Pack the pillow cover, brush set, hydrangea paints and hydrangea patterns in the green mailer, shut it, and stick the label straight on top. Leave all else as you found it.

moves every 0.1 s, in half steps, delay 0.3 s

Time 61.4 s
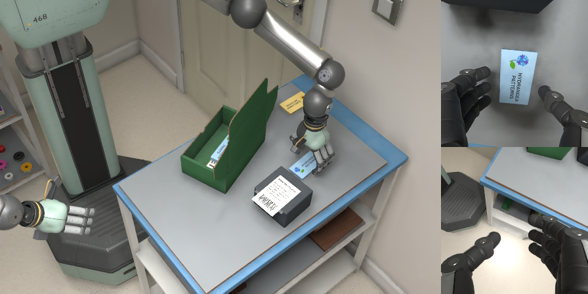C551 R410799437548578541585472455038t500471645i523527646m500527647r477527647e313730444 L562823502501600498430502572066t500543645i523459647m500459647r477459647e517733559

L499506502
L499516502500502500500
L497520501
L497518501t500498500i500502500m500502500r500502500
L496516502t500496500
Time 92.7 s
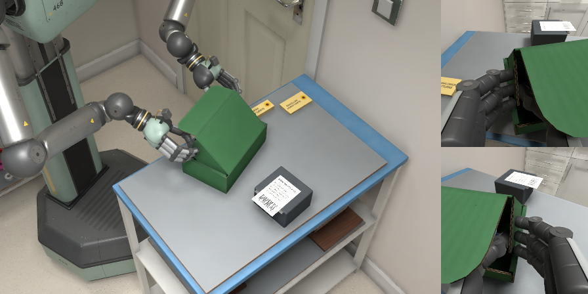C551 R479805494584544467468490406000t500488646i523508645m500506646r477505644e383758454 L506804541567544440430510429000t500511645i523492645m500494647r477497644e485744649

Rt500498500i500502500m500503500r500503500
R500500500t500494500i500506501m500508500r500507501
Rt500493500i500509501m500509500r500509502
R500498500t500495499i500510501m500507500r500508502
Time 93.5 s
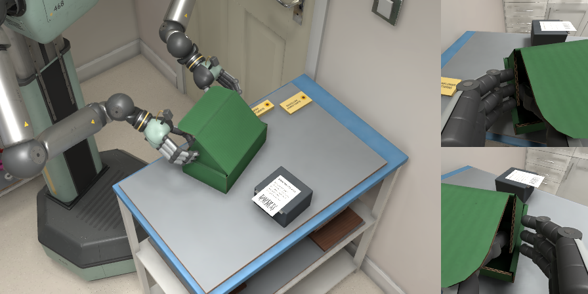C551 R479805494584545468469489405017t500482645i523519646m500516647r477514646e383758454 L507804541567544440430510429000t500511645i523492645m500494647r477497644e485744649

Rr500501500 Li500506499m500508496
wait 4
R498500499
R499502497
hold
hold
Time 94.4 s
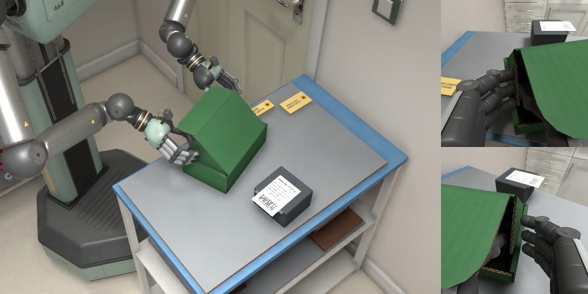C551 R479805494584544468469489405018t500481645i523517646m500517647r477517647e383758454 L507804541567544440430510429000t500511645i523492645m500495646r477497644e485744648

R483496508e484512506
R466492511e465524512
R450488502e443524509 Lt500488494i500505500
R442488485e423516499
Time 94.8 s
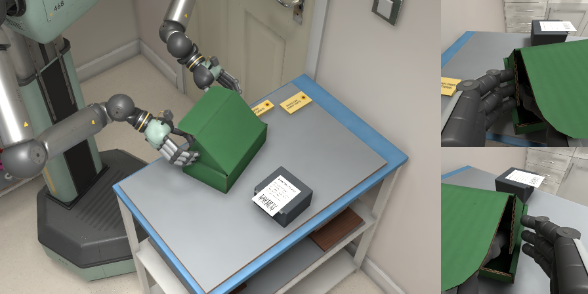C551 R479806493584544468469489405018t500481645i523517646m500517647r477517647e383758454 L507804541567544440430510429000t500511645i523492645m500495646r477497644e485744648

R444490462e412500484
R454490447500498500500t500499500i500502500m500502500r500502500e412482469
R470482465496488502500t500495500i500505500m500505500r500505500e439464458
R482476495489478505500t500492500i500509500m500509500r500509500
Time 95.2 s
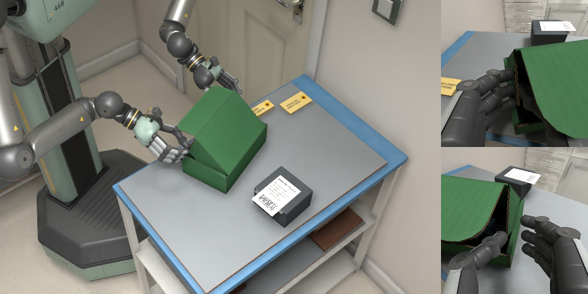C551 R470804494584545468470489405018t500481645i523517646m500517647r477517647e371762455 L507804541567544440430510429000t500511645i523492645m500495646r477497644e485744648

R489472517486470507500t500490500i500510500m500510500r500510500
R492472529484466509500i500507500r500507500
R495470533484466509500m500504500
R496468534484466509500
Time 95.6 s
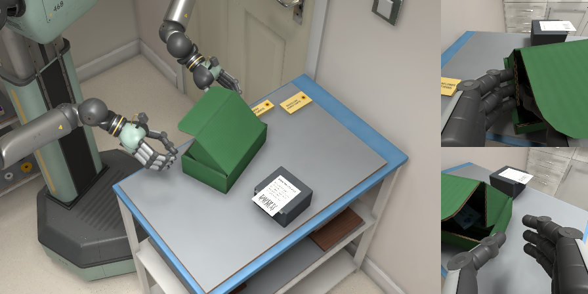C551 R463800487585546473478485404025t500478645i523521646m500521647r477521647e358756448 L507804540567544440430510429000t500511645i523491646m500494646r477497644e485744648

R500464532484466509500
R503464531483466508500
R507462529483466508500
R511464527483466508500e524440465
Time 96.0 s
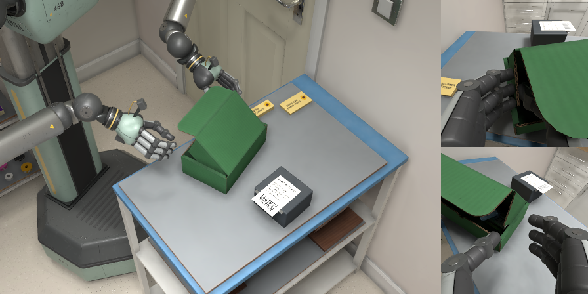C551 R462794494586549489503473404039t500471645i523528646m500528647r477528647e356748440 L507804540567544440430510429000t500511645i523491646m500494646r477497644e485744648

R518464524483468508500
R525466527482466509500
R529472525482466509500
R535476524483466508500
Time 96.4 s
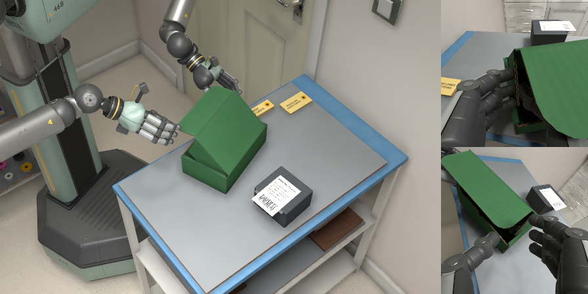C551 R464787500584554503528462412040t500470645i523528646m500528647r477528647e359737434 L507804540567544440430510429000t500511645i523491646m500494646r477497644e485744648

R539482524483466508500
R540488527482466509500
R543490529482466509500
R543494529483466510500e585462514
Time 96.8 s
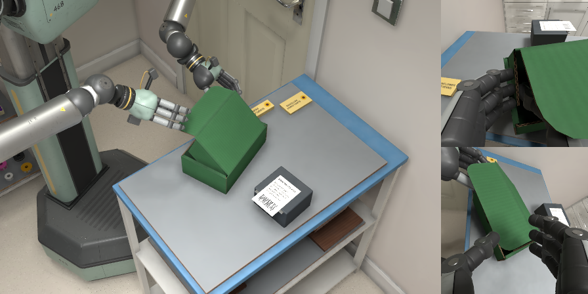C551 R471780506579560515550453427040t500470645i523528646m500528647r477528647e370726429 L507804540567544440430510429000t500511645i523491646m500494646r477497644e485744648

R543494529483466510500e582462517
R545494530484466509500e579464522
R543494532484466509500
R543494529486468510500
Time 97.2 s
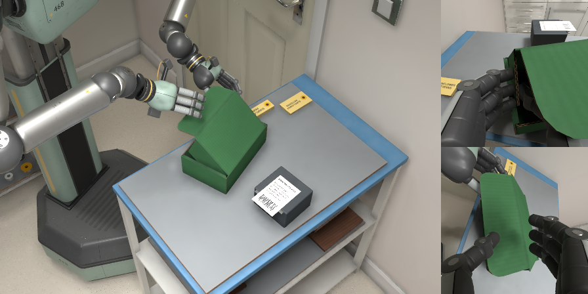C551 R480778511571566524566449445040t500470645i523528646m500528647r477528647e387719431 L507804540567544440430510429000t500511645i523491646m500495646r477497644e485744648

R536494525490472508500
R526496518491478506500
R513496509
R503496502
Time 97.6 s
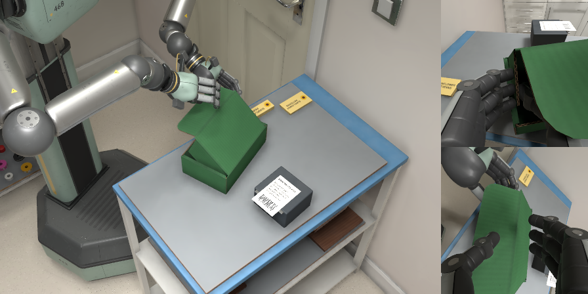C551 R491777518557575533582450473040t500470645i523528646m500528647r477528647e403712436 L507804540567544440430510429000t500511645i523491646m500495646r477497644e485744648

R497498501500500500500
hold
hold
R496504499
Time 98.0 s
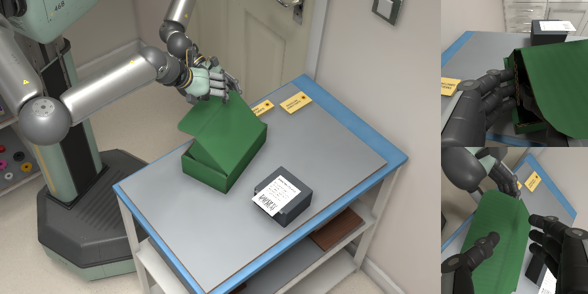C551 R495777521551578536586452483040t500470645i523528646m500528647r477528647e409710440 L507804540567544440430510429000t500511645i523491646m500495646r477497644e485744648

R494512501
R492518502
R492520502
R492524502
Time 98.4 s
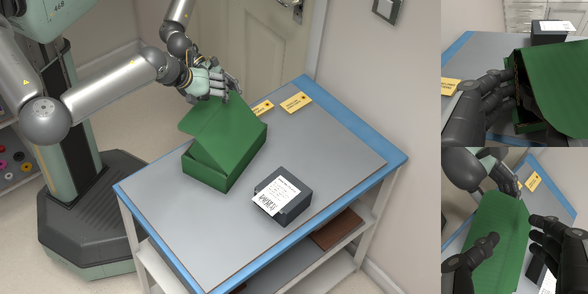C551 R495777521551578536586452483040t500470645i523528646m500528647r477528647e409710440 L507804540567544440430510429000t500511645i523491646m500495646r477497644e485744648

R493522503500502500500 Lt500490495i500504499m500506497
R493518503 Lt500497499i500501500m500502499
R493514503 Lt500501500i500499500m500499500
Lr500499500
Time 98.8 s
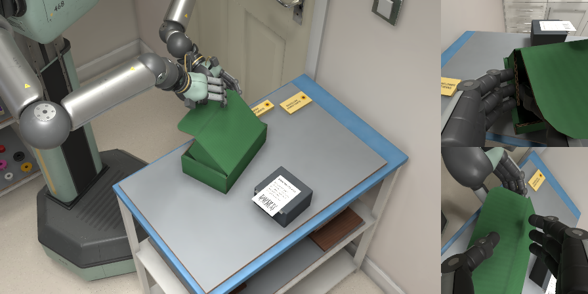C551 R493783522551578536586452483040t500470645i523528646m500528647r477528647e409713440 L507804540567544440430510429000t500511645i523491646m500495646r477497644e485744648

L494500498t500501500i500499500m500499500r500498500
R498500499 L484496506i500499500m500499500
L473494518t500503499i500497500m500497499r500496500
L473490540t500506499i500494500m500492499r500492501
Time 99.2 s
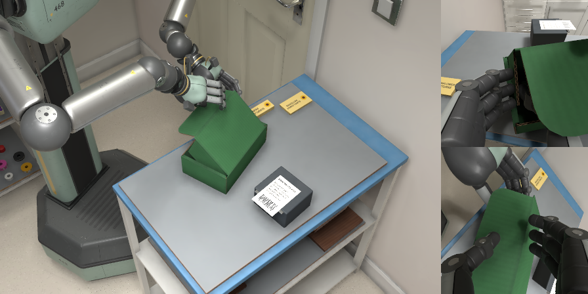C551 R493785522551578535586452483040t500471645i523528646m500528647r477528647e409715440 L506804540567545440430510429002t500513645i523490646m500493647r477496644e485744649

L483486556m500492500r500491502e496472538
Re501494498 L509488564t500503500i500497501r500492502e500452546
L533490559500502500500t500498501i500501501m500501501r500498502e502438550
L551492525501512506500t500496500i500504500m500504500r500502501
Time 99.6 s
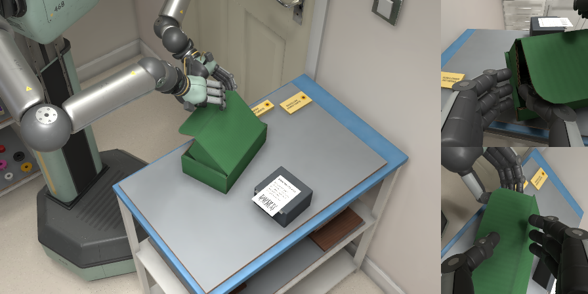C551 R493785522551578535586452483040t500470645i523528646m500528647r477528647e409715440 L502803546566545440429511430009t500516645i523486646m500489646r477491644e483744652

L559492487503522514500t500495500i500505500m500504500
L566492463505528518500t500496498i500503499m500502499r500502499
L566494453508532520500t500499500i500501500m500501500r500501500
L567494449510534521500t500498500i500501500r500501500
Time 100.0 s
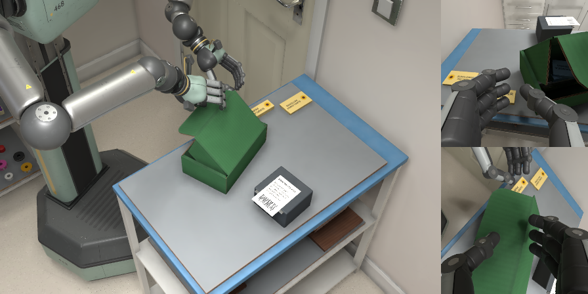C551 R493785522551578535586452483040t500470645i523528646m500528647r477528647e409714440 L510801555561547437425509434010t500516645i523486647m500487647r477488647e484731662

L566494446510532521500t500495498i500503499m500503499r500503499
L558494440510532521500t500500501i500501500m500500501r500500501e547484442
Rt500500499 L549494432513530521500r500499500
L537498421514528522500t500502501m500499501
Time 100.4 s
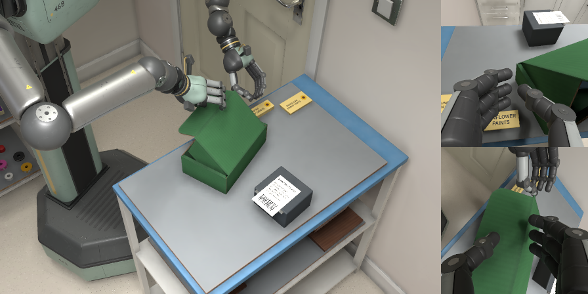C551 R493785522551578535586452483040t500470645i523528646m500528647r477528647e409714440 L524801544538558428412501453006t500513645i523488646m500489646r477489646e489719663

L520506410516524526500
R496498499501500498500 L503508400519518530500e544514375
L483510401521512529500e527534371
Rt500499501 L466506401520506531500e510556369
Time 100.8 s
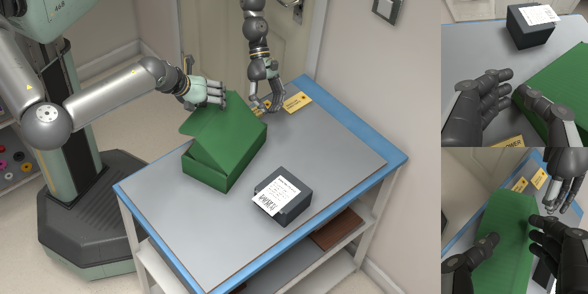C551 R493785522551578535586452483040t500471644i523528646m500528647r477528647e409714440 L534801529512568428404489473006t500513645i523489646m500489647r477489646e499717648

R497498501t500499501 L456508415520502531500e496556374
L465518445516500523500e490542401
L477522470510500514500e490528433
L490516490e494514467
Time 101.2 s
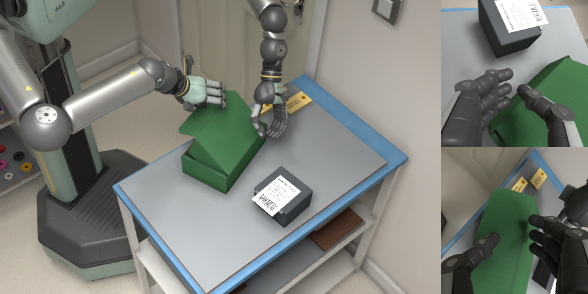C551 R493785522552578535586451482040t500471644i523528646m500528647r477528647e408714440 L529803508490578438407470477006t500513645i523489646m500489647r477489646e505724621

L496504499
hold
hold
R498508499498500496500 L496502502
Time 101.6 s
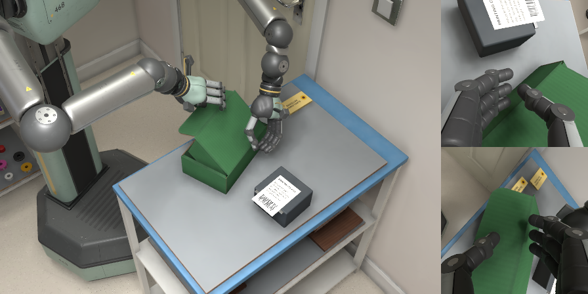C551 R493785522551578536586451482040t500470645i523528646m500528647r477528647e408715440 L525807502483581443410464475006t500513645i523489646m500489647r477489646e503731607

R498516499495500494500 L492506504e494512498
R501522498496500492500 L489508505e491518499
R504524498496500492500 L488510507e492516502
R505526496496500492500 L490510508e494514498
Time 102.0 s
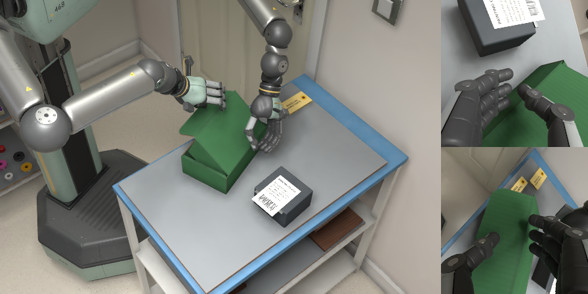C551 R493786522552578535585450483040t500470645i523528646m500528647r477528647e408715440 L525807502483581443410464475006t500513645i523489646m500489647r477489646e503731607

R505526496496500492500 L494506505e497506498
R508526491496502492500
R510524490496502492500 L497500501
R508524491494500491500
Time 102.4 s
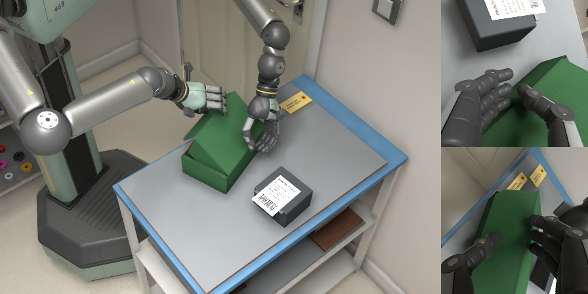C551 R494792521557576532582445485041t500470645i523528646m500528647r477528647e407719440 L523810503483581443410464475006t500513645i523489646m500489647r477489646e501735609

R507526493492500487500 Lr500501500
R501526498491502484500t500501500 Lr500502500
R493526503489502480500t500500501i500502500m500501500r500501500
R489526505489502480500i500502501
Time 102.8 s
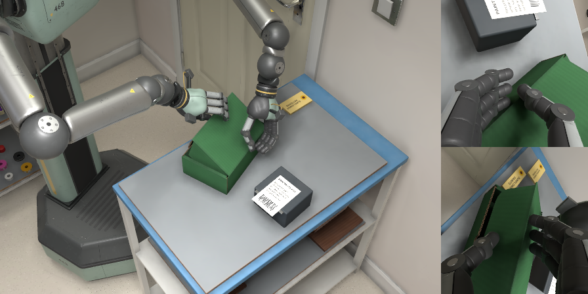C551 R495797520561574530579440487041t500469645i523528646m500528647r477528647e406722441 L523810503483581443410464475006t500513645i523489646m500489647r477488647e501735609

R489524505491502484500i500499500m500498500r500499500 Lr500502500
R488520507496500495500t500503499r500498500e498512503
R488516507503498507500t500501500i500498500m500499500r500499500e505500503
R488508507510498517500e511490502
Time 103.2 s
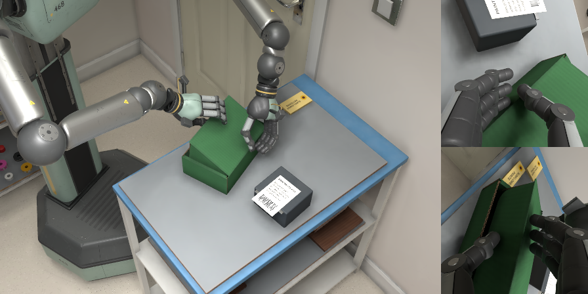C551 R494802521570568524571430491041t500470645i523529647m500529647r477528647e403729442 L523810503483581443410464475006t500513645i523489646m500489647r477488647e501735609

R488504507515498527500t500501500i500498500 Lr500502499
R488504507519498532500m500498500
R490506508521500533500t500500499i500500499m500498500
R491514506521500533500i500501500m500499500 Lr500501500
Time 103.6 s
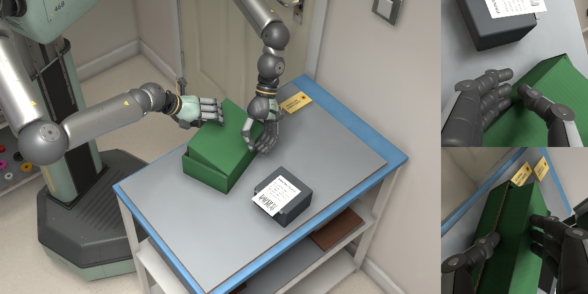C551 R492805522565571527576435489041t500470645i523528647m500529647r477530647e403729442 L523810504483581443410464475006t500513645i523489646m500489647r477489647e501735609

R493520507519500532500t500499500i500501500r500494499
R494522505516500526500r500493499
R493520503510500517500m500501500r500492499e515500510
R494514501506500509500r500491499
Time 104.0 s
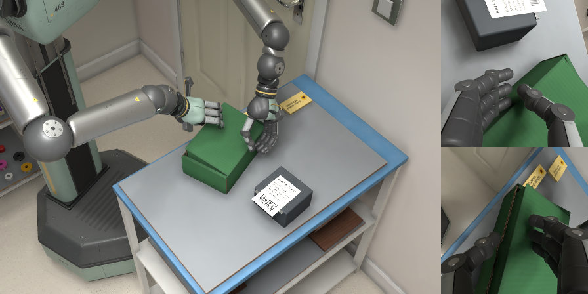C551 R490807523547579538588457481039t500471645i523528646m500527647r477533647e406727443 L523810504483581443410464475006t500513645i523489646m500489647r477490647e501735609

hold
Rr500490498 Lr500500499
hold
R493502503r500490498 L497496501
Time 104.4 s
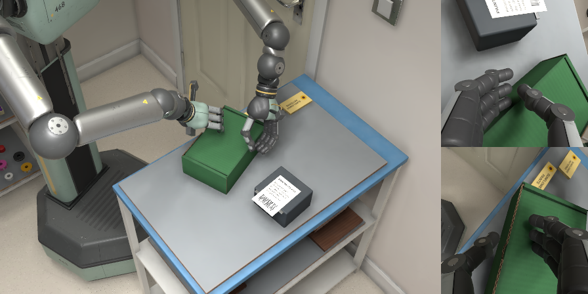C551 R490810523540581543592467478040t500470645i523528647m500528647r477532647e409727445 L523810504483581443410464475006t500513645i523489646m500489647r477490647e501735609

R493490503r500490498 L498486499r500500501
R493476500500498500500t500502500i500498500m500498500r500495500 L499472502t500501500i500499500m500499499r500499500
R502456482497496491500t500505500i500495500m500494500r500499501 L497454512499502494500e502496516
R511450459494496484500t500505500r500498501 L491446530498506489500m500499500r500499500e494508537
R521464434491494474500t500505500i500495500m500495500r500496501 L484458559497510483500e487514569
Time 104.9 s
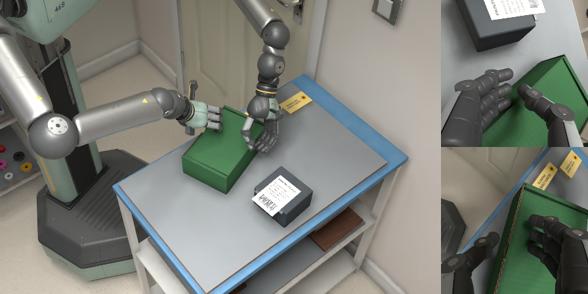C551 R489809524539581543592467478041t500470645i523528647m500528647r477525646e409727445 L523809503483581443410464475006t500513645i523489646m500489647r477489646e501735609

R527486414489492470500t500505500i500495500m500495500 L480476583495512475500
R531496405488492468500t500501500i500499500m500499500r500501500 L477486594495514472500
R532498403486492467500t500505498i500498499m500497499r500498499 L475488594495516472500
R532498403486492467500t500502500i500499500m500498500r500499500e462498481 L475490590496514473500
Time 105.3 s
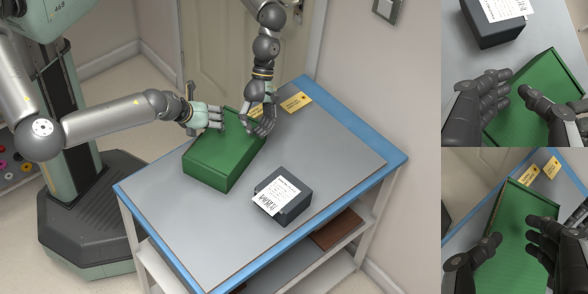C551 R493801513549577541587454484030t500475645i523523647m500522647r477521647e404722439 L522800512488581442406473481008t500514645i523488646m500488647r477488647e500736619

R532498403486492467500t500502500r500498500e469498486 L477490584495512475500
R533498402486492467500t500506498i500497499m500497499r500497499 L483492564495510482500
R531506405485492468500t500511496i500494498m500494498r500494498 L487494540498508489500
R529516408485492468500t500500501i500501500m500499500r500499500 L494498515499504494500
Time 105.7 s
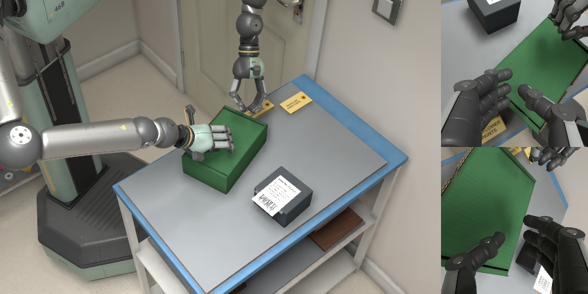C551 R500800492563568537574433495024t500478644i523521646m500520646r477520646e393722434 L517797532500580440401493491008t500514645i523488646m500488647r477488647e495733643

R526526404486492467500t500501500i500499500m500499500r500499500 L498500503
R528534410486492467500t500495502i500502501m500503501r500503501
R530538417486492467500 L497498501
R537540424486492467500t500497501
